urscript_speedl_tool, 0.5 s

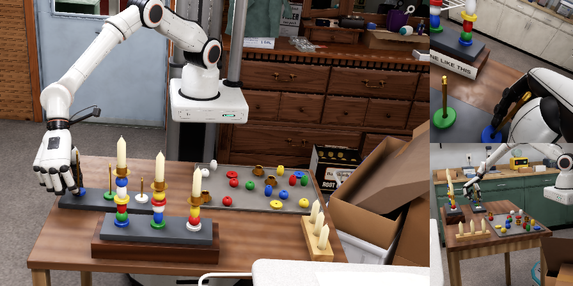R -349 831 1249, 24 97 -1, -6 0 -100, 29, tips 18 11 176, 30 60 166, 9 61 105, -14 57 94, -30 56 84. Camera 874, 4 45 89, 100 -8 0

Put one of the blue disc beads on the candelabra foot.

speedl(in_tool([0.000, 0.001, 0.000, 0.00, 0.00, 0.00]), a=5)
rq_move(180)
set_thumb([-0.007, -0.013, -0.002])
set_index([0.002, -0.001, -0.002])
set_middle([0.000, 0.000, 0.000])
set_ring([0.000, 0.000, 0.000])
set_little([0.000, 0.000, 0.000])
